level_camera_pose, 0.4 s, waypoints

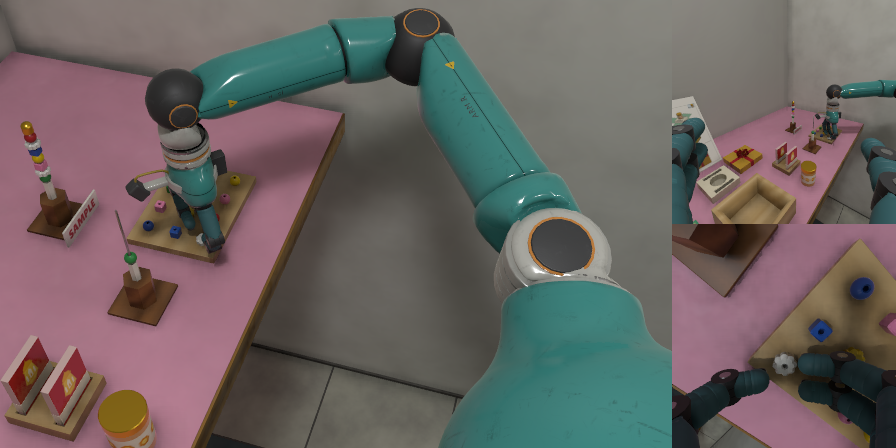R -187 826 747, 1 100 0, -47 1 88, 21, tips 0 -20 129, 12 18 130, -12 18 130. L -207 503 137, -35 7 93, 93 6 35, 126, tips 0 75 145, 12 -74 147, -12 -74 147. Base. Camera 1654, 0 73 68, 100 0 0
R453706437501600500453501588021t500500500i500500500m500500500 L448626284465507593593506535126t500500500i500500500m500500500 B500500500

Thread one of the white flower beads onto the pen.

R453710437501600500453500588019t500502500i500498500m500498500
